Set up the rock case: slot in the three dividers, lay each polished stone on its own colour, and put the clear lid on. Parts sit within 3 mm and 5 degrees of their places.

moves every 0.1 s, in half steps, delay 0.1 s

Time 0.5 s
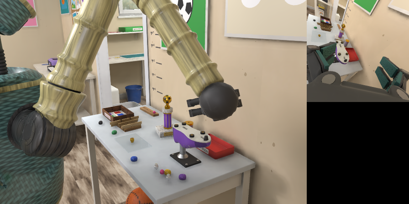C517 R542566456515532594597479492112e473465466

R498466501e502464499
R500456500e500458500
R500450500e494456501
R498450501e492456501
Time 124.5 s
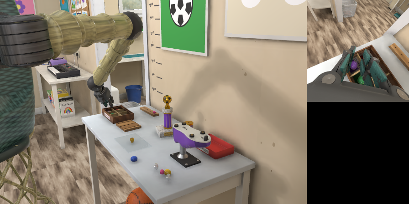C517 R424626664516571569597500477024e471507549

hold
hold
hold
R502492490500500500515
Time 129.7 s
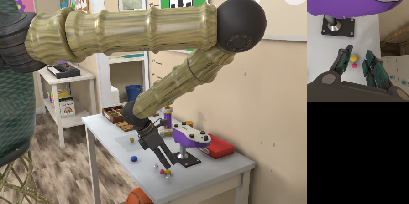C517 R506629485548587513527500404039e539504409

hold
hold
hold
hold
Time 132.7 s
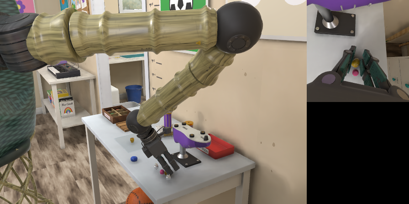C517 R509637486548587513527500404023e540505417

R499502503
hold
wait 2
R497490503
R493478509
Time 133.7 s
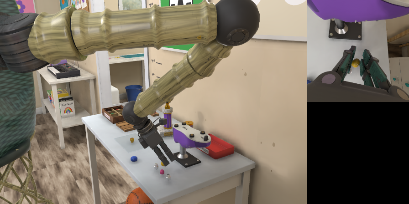C517 R505630495549586514527500404022e540502424

R453474598501496497500
R455476598501496497500
R453478598501494497500
R452480601501494497500
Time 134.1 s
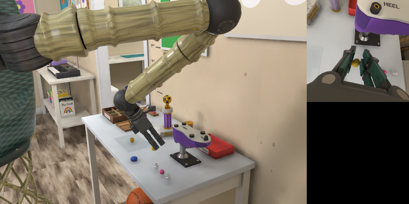C517 R495624516550585516530500405022e539497453

R454482600501496497500
R453484598503496497500
R453484598503494497500
R453486598503494497500
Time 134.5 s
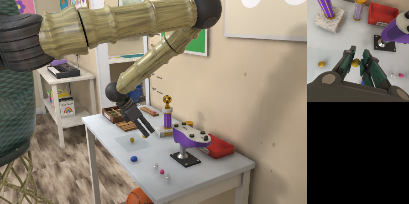C517 R485620538552584518533500406022e532495479

R451486599501496497500
R451488599501496497500
R452490601503494497500
R453492598503494497500
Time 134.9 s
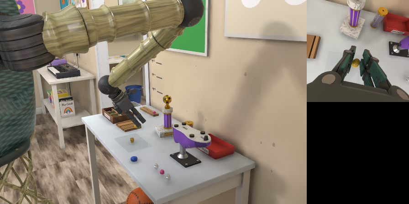C517 R475617560553582520537500407022e522493500

R453492598503496497500
R451492599503496497500
R451494599503494497500
R451496599503494497500
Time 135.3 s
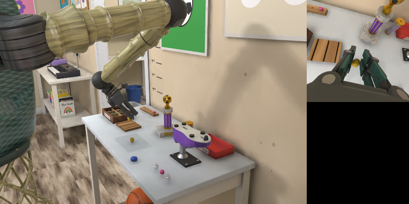C517 R465615582555581523540500408022e510494517

R453500598503494497500
R453500598
R454502596503496497500
R455504593503494497500
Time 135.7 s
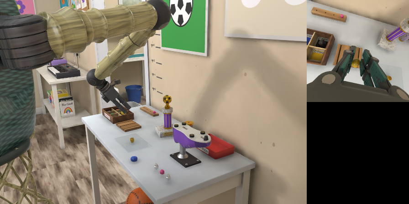C517 R454615605556579525542499409022e497497531

R456508591503494497500
R458512585504494498500
R462516575506494498500
R470522563
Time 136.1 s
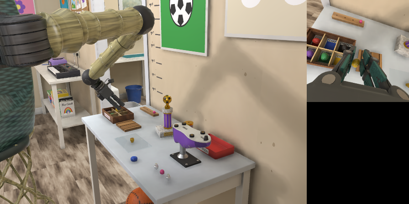C517 R444618628557578528546499411022e484502541

R477532549504496498500
R480540535
R488534518
R495520504
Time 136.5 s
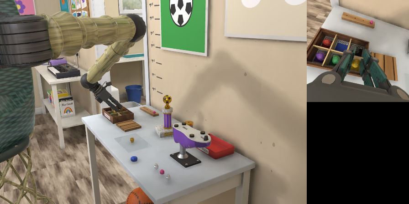C517 R439625638557577530547500412022e474510548

R500508496
hold
hold
hold
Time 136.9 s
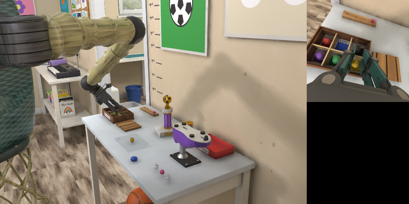C517 R439627638557576531548500412022e474512548

hold
hold
hold
hold
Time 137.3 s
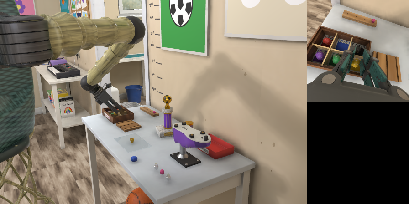C517 R439627638557577531548500412022e474512548

R497500497
R498498496
hold
R498500496
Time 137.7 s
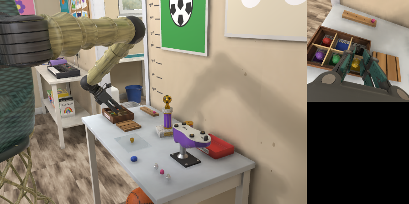C517 R439627638557576531548500412022e474512548

hold
hold
hold
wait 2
R497510499
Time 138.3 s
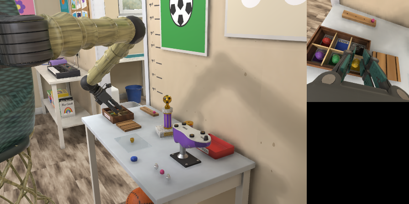C517 R439627637557577531548500412022e474511548

R496522500
R496530500
R497532499
R498526496
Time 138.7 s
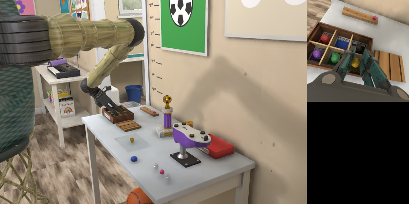C517 R439632638557577531548500412022e473514549

R498518496
hold
R499504498500498500500
hold
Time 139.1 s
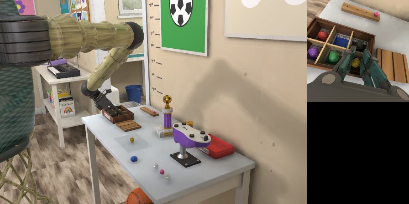C517 R439635637557577531548500412022e472517549

R499500498
R499500498500500500510
R497500499500500500504
R497500499
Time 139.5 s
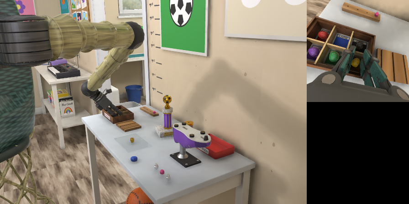C517 R439635637556577531548500412031e472517549

hold
hold
hold
R499498498
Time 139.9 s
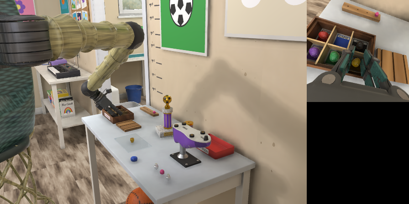C517 R439635637556577531548500412027e472517549

R499490498
R497480499
R497468499
R497462499
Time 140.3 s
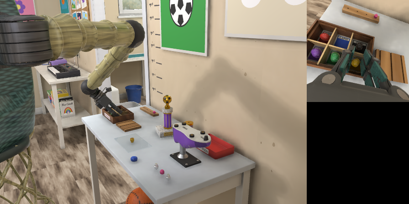C517 R439632637556577531548500413027e473516549

R499470498
R497484499
R498492501
hold
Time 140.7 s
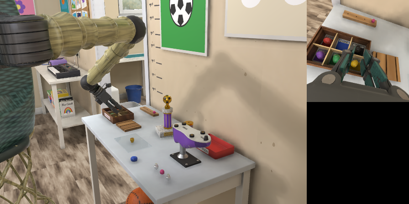C517 R439626637556577531548500413027e474511548

hold
hold
R499492492500502500521
R502482480
R510476457
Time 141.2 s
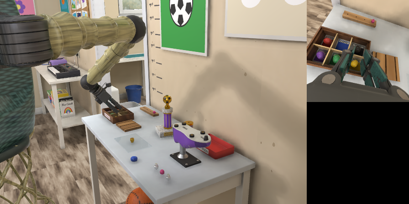C517 R439626637556577531548500412027e475510548

R517476432501502497500
R521478413501504497500e537472475
R524484398501506497500
R525490391501506497500
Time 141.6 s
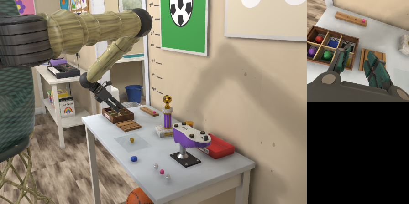C517 R442620623557576531547500412048e482503542

R527494391499508498500
R528496392499508498500
R527498391499506498500
R525500389498506496500
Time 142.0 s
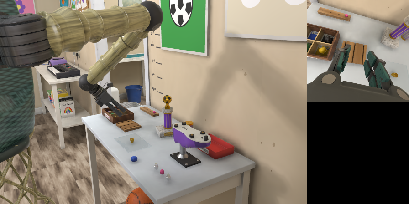C517 R449618600560575529543501410048e493498534

R525500391500508496500
R527504391500508496500
R527504391499506498500
R527506391499506498500
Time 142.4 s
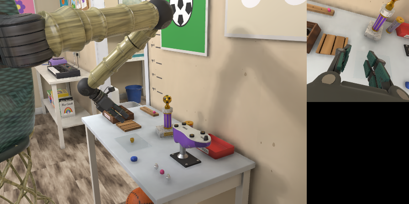C517 R454618576562573527539501408048e503497525

R525506391500508496500
R525508391500508496500
R525510391498506496500
R525512391498506496500e532512463
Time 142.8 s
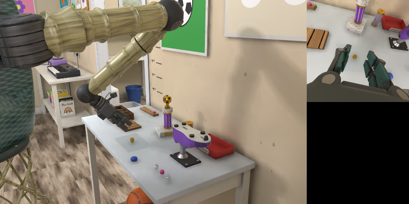C517 R461619552564572525535501406048e511498516

R524516394501506497500
R522518399501506497500
R520520404498506496500
R515524422498506496500
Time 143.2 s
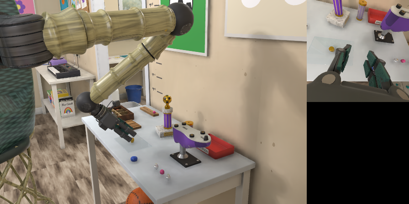C517 R467621528566571523531501405048e518503507

R511526443e532534454
R502524469e536538446
R497522488e531532450
R495514498e521512463
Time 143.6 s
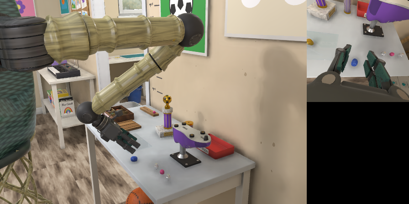C517 R471626513568571521529501404048e523512501

Re518502466
hold
hold
hold
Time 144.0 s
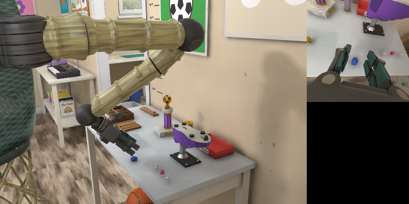C517 R470628513568570520529500404048e524515500

hold
hold
hold
hold
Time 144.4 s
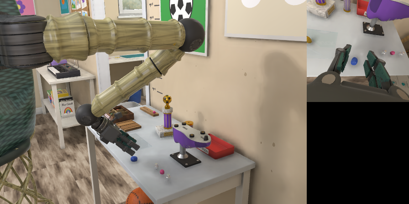C517 R470628513568570520529500404048e524515500

R499502503
hold
hold
hold
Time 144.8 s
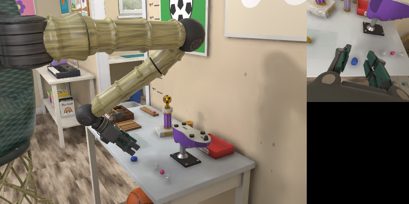C517 R470628513568570520529500404048e523515500

hold
hold
hold
hold
R505510502
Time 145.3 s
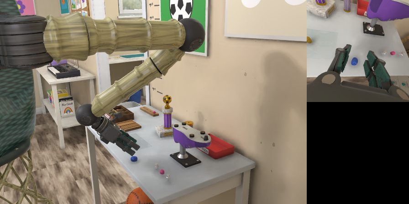C517 R470628513568570521529500404048e523515500

R510520504
R512530503
R510536504e523526453
R505530502e527532445
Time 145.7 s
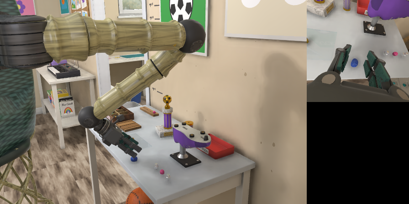C517 R473632514568570520528500404048e524516499

R500520500e525522450
R498510501
hold
hold
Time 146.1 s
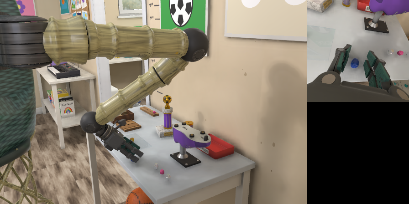C517 R474636514568570520528500404048e526523494

hold
R497502499500500500460
R498502501500500500460
R498502501500500500460
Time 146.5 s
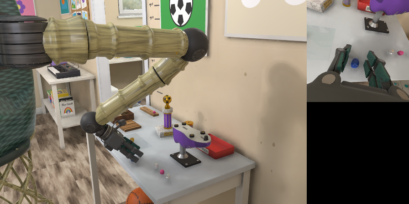C517 R474637514568571521529500404047e526523494

R498500501500500500468
hold
hold
hold
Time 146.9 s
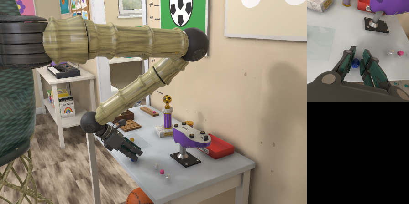C517 R474636514568571521529500404023e526523494

hold
R496490502
R495478509
R487468531
R478464560
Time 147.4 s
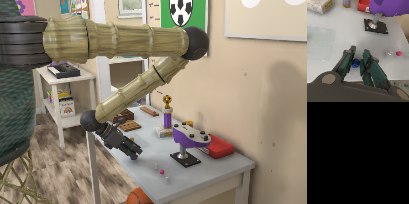C517 R473634515568571521529501404023e526521494

R469468585499498498500
R466474599499496498500
R464478604500494500500
R464482604
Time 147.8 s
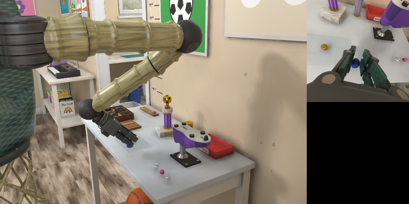C517 R468627532568570521530500405023e521516504

R466484604503494501500
R466486604502494499500e478478529
R466488604500494500500e474478531
R467490605500494500500
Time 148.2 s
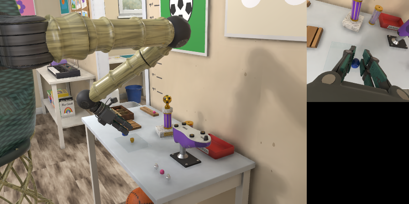C517 R460623555567570524533500406023e512512516

R467490605501494502500
R469492605503494501500
R470492602502494499500
R470494602502494499500
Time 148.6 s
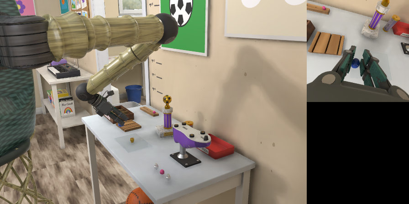C517 R453621579566571526537500407023e502510527

R471494601
R473494601501494502500
R477496599501494502500
R480496596503494501500
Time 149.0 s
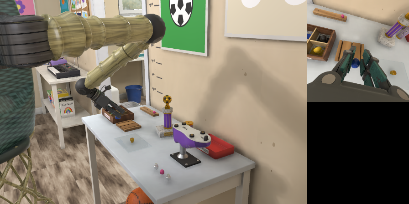C517 R447620603565571528540499408023e492510536

R481494593504494500500
R484496596503494501500
R481504604503494501500
R481510608502494499500
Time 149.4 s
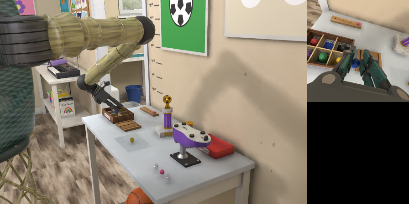C517 R443619626564571530543500410023e482512543

R487516603500492500500
R498518592
R511518571503496501500
R516520552
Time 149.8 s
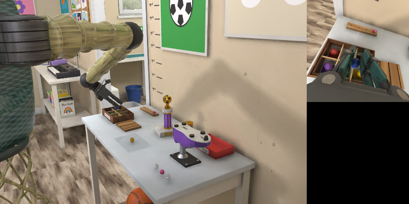C517 R440622649563571532546499411023e470518550

R516520532502498499500
R513518516
R509510505
hold
